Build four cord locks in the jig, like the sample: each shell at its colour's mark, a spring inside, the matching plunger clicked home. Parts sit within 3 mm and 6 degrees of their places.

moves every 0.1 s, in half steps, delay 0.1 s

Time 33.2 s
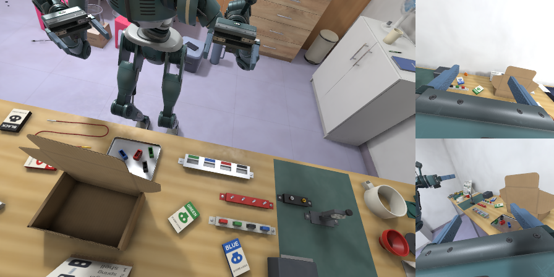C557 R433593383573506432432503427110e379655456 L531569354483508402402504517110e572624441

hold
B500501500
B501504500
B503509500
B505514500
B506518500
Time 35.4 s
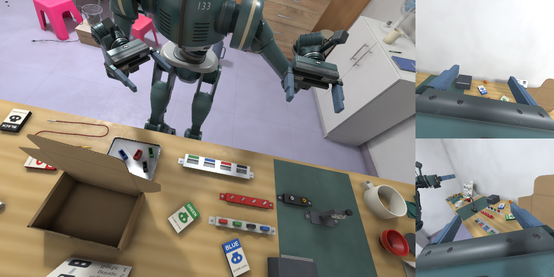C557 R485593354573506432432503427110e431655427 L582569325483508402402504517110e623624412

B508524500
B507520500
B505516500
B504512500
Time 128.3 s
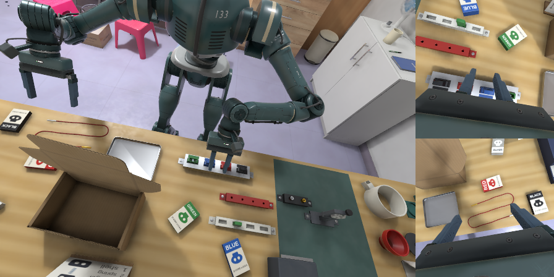C557 R408624348494586450401500512110e392620434 L539646310493585448401500513039e613610363

L548496399
L549500397
L548504399500500498500
L544514405
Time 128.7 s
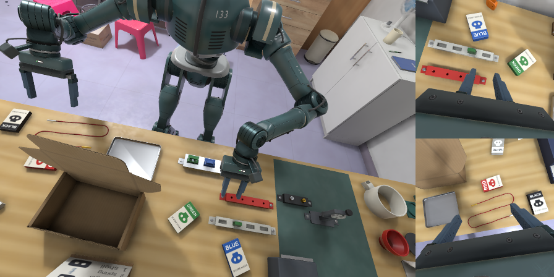C557 R408624348494586450401500512110e392620434 L549645288493585448401500513039e614607362

L537526416
L530536438
L518540461
L509532481
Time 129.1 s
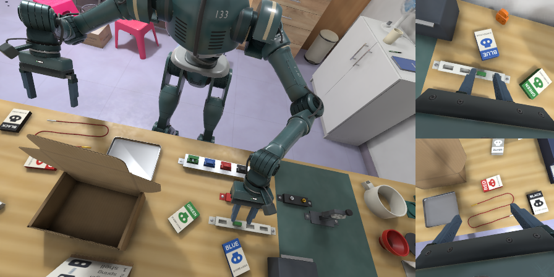C557 R408624348494586450401500512110e392620434 L557651273493585448401500513039e609607359

L502516494
L500504500
hold
hold
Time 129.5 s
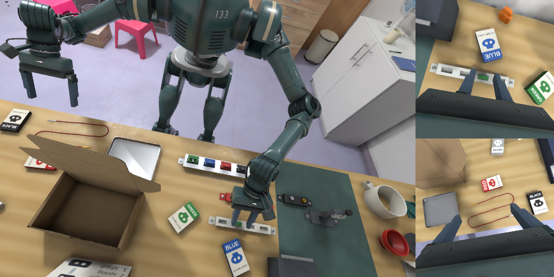C557 R408624348494586450401500512110e392620434 L558654271493585448401500513039e608608359

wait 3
L498510500
L498520500
L498526500
L500524500500500502500
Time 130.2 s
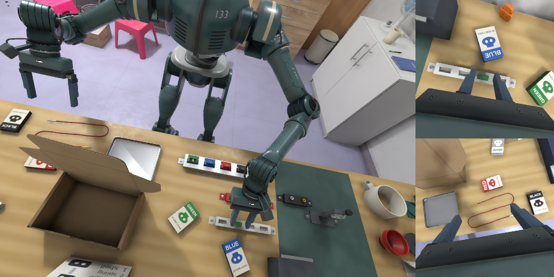C557 R408624348494586450401500512110e392620434 L558657271494585448401500513039e608609359

L500516500
hold
hold
L500498500500500500461
hold
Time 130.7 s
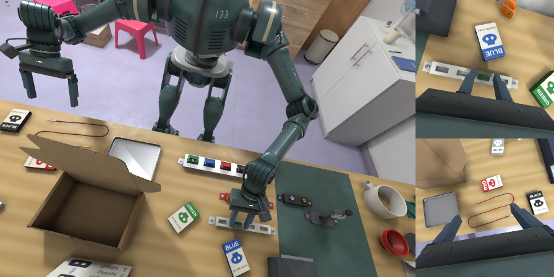C557 R408624348494586450401500512110e392620434 L558660271493585448401500513039e607610359

L500500500
hold
hold
hold
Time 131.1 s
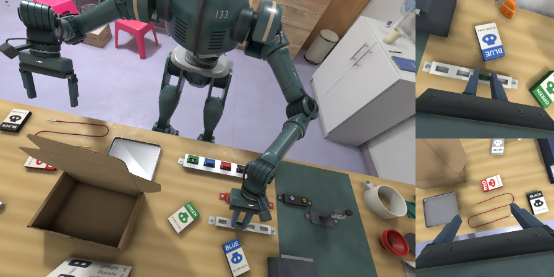C557 R408624348494586450401500512110e392620434 L558659271493585448401500513025e607610359

L500498500
L500486500
L498470504
L485452519
L468444538
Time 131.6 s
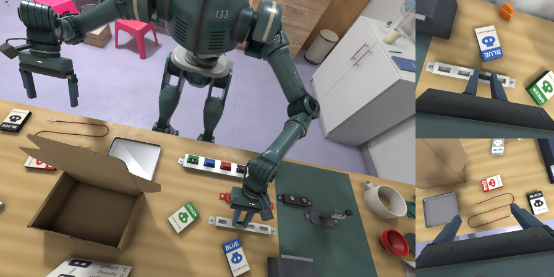C557 R408624348494586450401500512110e392620434 L557655272493585448401500513025e608609359

L452452557e508484499
L441464570e504488498
L437482578
L433494580
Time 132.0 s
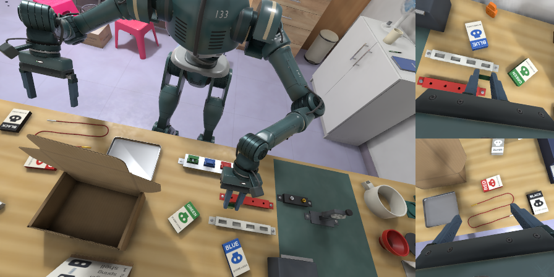C557 R408624348494586450401500512110e392620434 L546646284493585448401500513025e610606359

L433500580
L433500582
L433502582
L433502580
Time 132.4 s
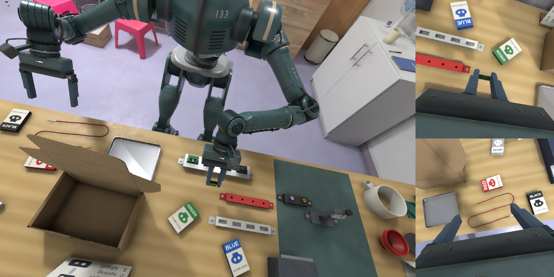C557 R408624348494586450401500512110e392620434 L532645302493585448401500513025e606609358

L437508574
L444514569500500500500
L459520552
L472520532
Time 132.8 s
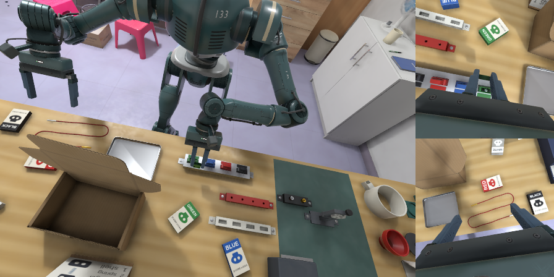C557 R408624348494586450401500512110e392620434 L520648317493585448401500513025e598613356

L487514515
hold
hold
hold
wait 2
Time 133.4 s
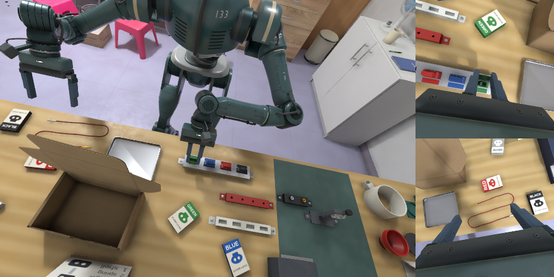C557 R408624348494586450401500512110e392620434 L517650320493585448401500513025e595615356

hold
L503500512
L504502524
L505504522
L501506512
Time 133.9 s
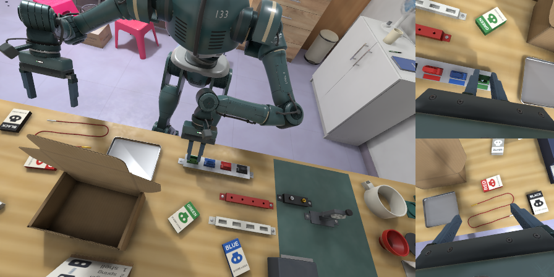C557 R408624348494586450401500512110e392620434 L518650323493585448401500513025e596616356

L500514504
L500522502
L500516500
hold
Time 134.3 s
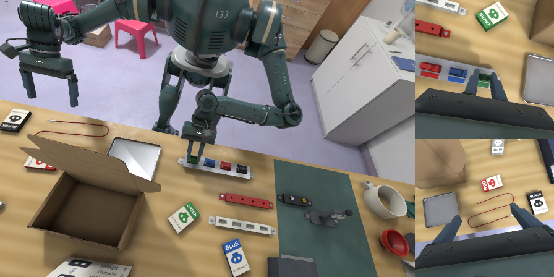C557 R408624348494586450401500512110e392620434 L518653324493585448401500513025e596617357

hold
L500500500
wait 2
L500510500
L500518500
L500522500
